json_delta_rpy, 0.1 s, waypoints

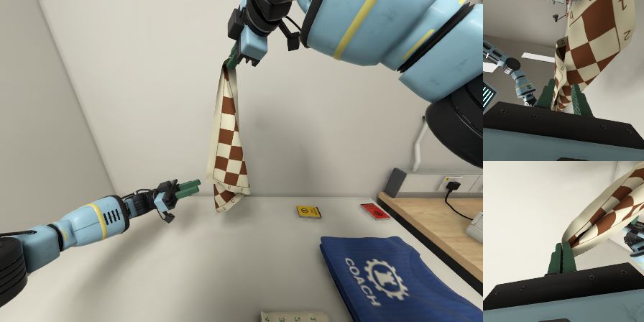R 632 25 1496, 75 46 -47, -52 -2 -85, 2. L 609 157 1130, 10 -95 30, 99 10 0, 32. Base. Head 0 25. Camera 147 0 1441, 91 0 -42, 0 -100 0

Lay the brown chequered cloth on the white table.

{"right": {"position": {"x": -0.1, "y": -1.0, "z": -0.5}, "rotation": {"roll": 0.1, "pitch": 0.5, "yaw": -0.1}, "grip": 0.00}, "left": {"position": {"x": -0.6, "y": 0.5, "z": 0.1}, "rotation": {"roll": 0.0, "pitch": 0.0, "yaw": 0.2}}, "base": {"forward": -0.6, "left": -0.3, "turn_left": 0.0}, "head": {"pan": 0.0, "tilt": 0.2}}
